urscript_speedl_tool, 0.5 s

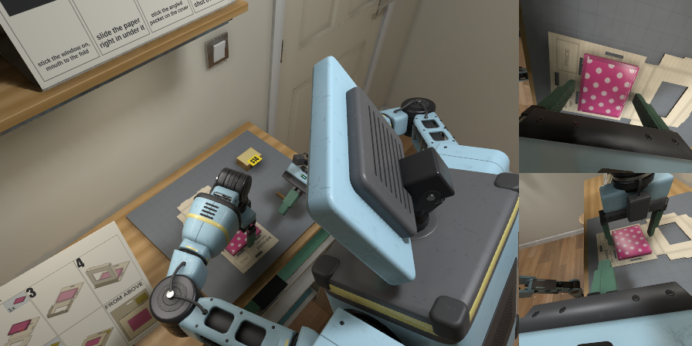R 89 892 627, -58 54 -61, -72 1 69, 0. L -41 950 594, 1 100 0, -72 0 69, 104. Base. Camera 990, 2 76 65, 100 -3 0

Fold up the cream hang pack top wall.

speedl(in_tool([0.000, 0.000, 0.000, 0.00, 0.00, 0.00]), a=5) # right
rq_move(255) # right
speedl(in_tool([0.017, 0.033, -0.047, 0.00, 0.00, 0.43]), a=5) # left
rq_move(120) # left
set_base([0.000, 0.000, 0.000])
